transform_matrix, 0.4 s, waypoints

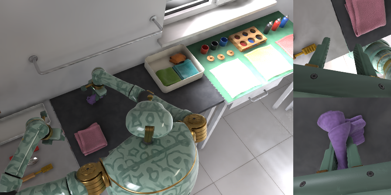R 625 17 55, 7 15 -99, 97 24 10, 16. L 391 302 207, 14 -27 -95, -54 -83 15, 45. Base. Camera -289 285 1451, 46 -32 -83, -49 -87 6
right matrix: -0.250 0.966 0.067 0.625 0.959 0.238 0.152 0.017 0.131 0.102 -0.986 0.055; gripper: 0.016
left matrix: 0.831 -0.540 0.137 0.391 -0.494 -0.828 -0.266 0.302 0.257 0.153 -0.954 0.207; gripper: 0.045
base: 0.000 0.000 0.000

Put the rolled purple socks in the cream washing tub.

right matrix: -0.207 0.959 0.191 0.595 0.974 0.184 0.133 -0.085 0.093 0.214 -0.972 0.165; gripper: 0.014
